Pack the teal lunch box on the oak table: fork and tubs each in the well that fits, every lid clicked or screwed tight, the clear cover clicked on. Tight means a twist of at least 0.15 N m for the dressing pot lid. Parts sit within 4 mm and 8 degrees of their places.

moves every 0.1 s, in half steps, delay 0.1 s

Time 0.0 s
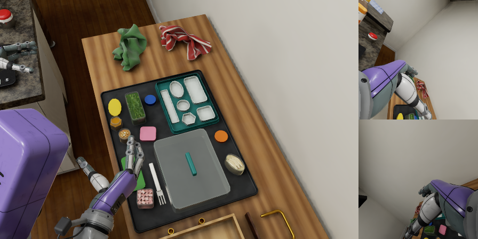C557 R465656328461514591591493540096t515488623i521606624m504606625r487607622e499710246 L396676413597512521523487403096t515512623i521394624m504394625r487393622e345741366

hold
R500496500e500492494 L500496500e495494496
R498484499e502472484 L498484499e487482489
R498466499501500498500e501452475 L498468499e481466484
R498452499e499438474 L498456499501500498500e480452486
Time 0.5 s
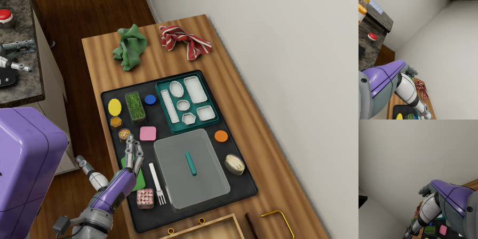C557 R465654328461514591591493540096t515488623i521606624m504606625r487607622e499708245 L395674413597512521523487403096t515512623i521394624m504394625r487393622e343739365

R498444499e498430478 L498446499e477444493
R498444499e497434481 L498446499e480442496
R498448499e494442483 L498448499e484446496
R498452499e492448482 L500452500e487450495
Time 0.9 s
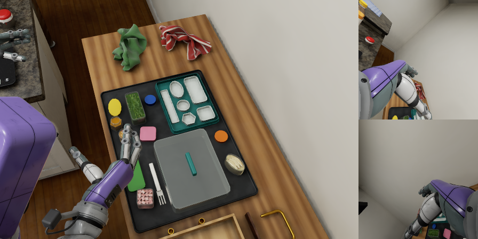C557 R465642328461514591591492540096t515488623i521606624m504606625r487607622e499694240 L395663413597512521523487403096t515512623i521394624m504394625r487393622e339728364

R499454497e490450481 L500454500501500498500e489452496
R500458500501500498500e488454480 L500458500e491458494
R500460500e486456480 L500460500e491456494
R502460501500500500500e485454479 L500458500e488454497
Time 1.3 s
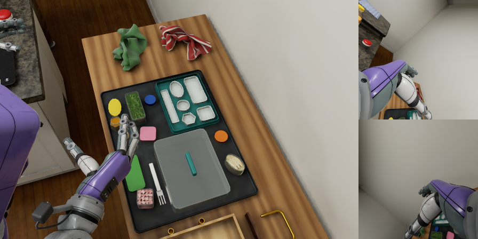C557 R464631328461514591591491540096t515488623i521606624m504606625r487607622e496681235 L395652413597511521522487403096t515512623i521394624m504394625r487393622e336716362

R504468501e483462478 L502466501499500502500e489458496
R506480502499500502500e479476477 L504478501e493468491
R506498500e485494483 L504494501499500502500e495484490
R504504500499500502500
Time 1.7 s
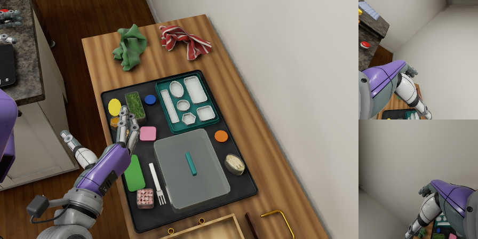C557 R465627328461514591591492540096t515488623i521606624m504606625r487607622e494676232 L395647413597512521522487403096t515512623i521394624m504394625r487393622e334710361

L500502500
L498498499500500500500
L500498500
B500501500
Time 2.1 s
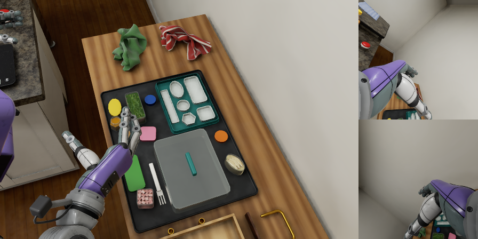C557 R466628328461514591591493540096t515488623i521606624m504606625r487607622e493676231 L396648413597512521522487403096t515512623i521394624m504394625r487393622e334709361

B501504500
B501511500
R499500504 B502518500
B503524500
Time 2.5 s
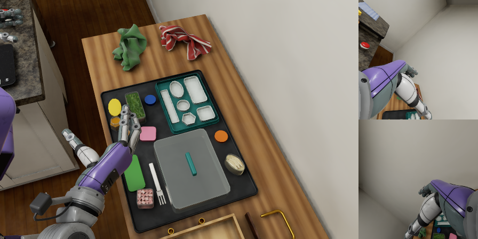C557 R465627330461513591591493540096t515488623i521606624m504606625r487607622e493676233 L395647415597513521522487403096t515512623i521394624m504394625r487393622e334709363

B504529500
B505533500
B505535500
B505536500
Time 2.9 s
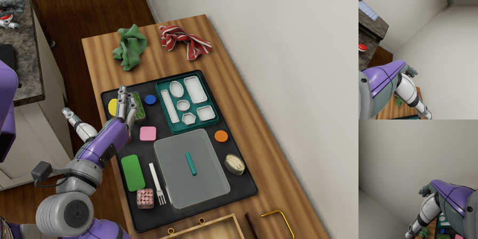C557 R462628345461514591591493540096t515488623i521606624m504606625r487607622e490676248 L393648430597513521522487403096t515512623i521394624m504394625r487393622e331709378

B504536500
B504533500
B504530499
B504526499
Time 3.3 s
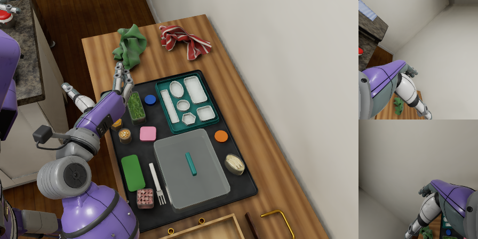C557 R459628359461514591591493540096t515488623i521606624m504606625r487607622e487676262 L389648444597512521522487403096t515512623i521394624m504394625r487393622e328709392

B503520500
B502513500
B501507500
hold
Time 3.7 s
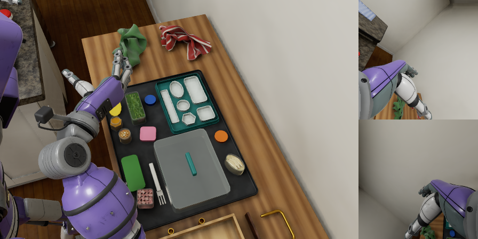C557 R458628365461514591591493540096t515488623i521606624m504606625r487607622e486676267 L389648451597512521522487403096t515512623i521394624m504394625r487393622e327709398

hold
hold
hold
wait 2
Lr500504501
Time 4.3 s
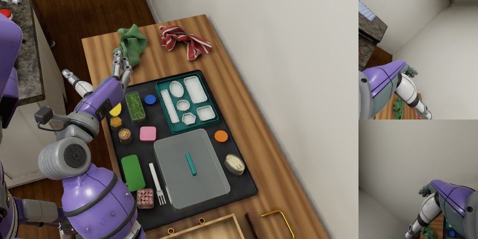C557 R458628365461514591591493540096t515488623i521606624m504606625r487607622e486676268 L389647450597512521522487403096t515512623i521394624m504394625r487393622e327709398

Li501500500m501500500r500524499
Li502500500m502500500r501558481
Lr502560455
Li502500500r503539449
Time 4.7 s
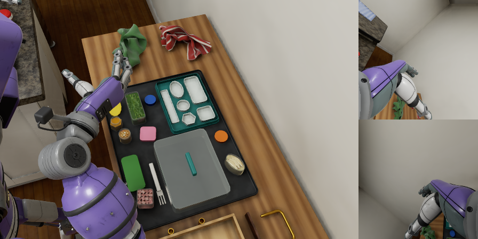C557 R458627365461514591591493540096t515488623i521606624m504606625r487607622e486676268 L389647450597512521522487403096t515512623i522395624m505394625r487437614e327709398

hold
Lr501500485
Lr500500495
R506500496500502500500 L506506502498502499500t500496501i500507501m500504500r500499497
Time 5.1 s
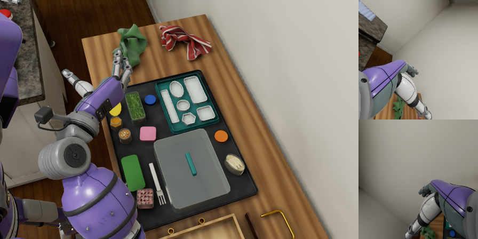C557 R458627365461514591591493540096t515488623i521606624m504606625r487607622e486676268 L389647450597512521522487403096t515512623i524395624m506394625r490460567e327709398

R526500482500510500500 L525524508496508500500t500491501i500512501m500509500
R551500468500516500500 L549544513490514503500t500489501i500514501m500512500
R570500452500524500500 L570558513488518504500t500487500i500512500m500512500
R580500439500528500500 L584566509485522505500t500488500i500504500m500512500
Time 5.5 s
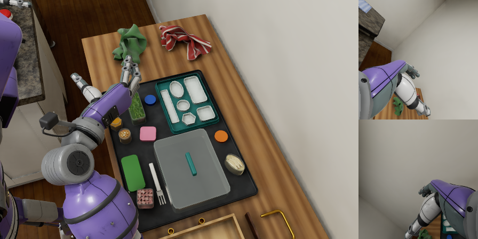C557 R466627361468514594594493533096t515488623i521606624m504606625r487607622e485676264 L396654452598514513516482403081t515502624i524408626m506404625r490459566e328711398

R581500431500530500500 L592566502487526506500t500494500i500504500m500505500
R577500429500530500500 L593562493490526505500t500495500i500503500m500505500
R572500425500530500500 L596558486491526505500t500495500i500503500m500501500
R567500421500530500500 L598554476493528506500t500499500i500499500
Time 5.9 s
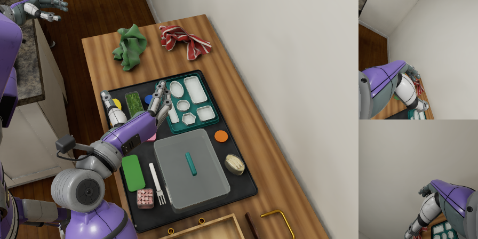C557 R483627346489514599599493512096t515488623i521606624m504606625r487607622e481678249 L415668451598518494498474403064t515493624i524414626m506413625r490459566e332713399

R563500417500532500500 L597550467495528507500i500500499m501501500
R560500414500532500500 L597546461495528507500t500501500i500501500
R555500410500530500500 L597542456497530507500i500501500
R551500408500530500500 L595538449500530506500m500501500
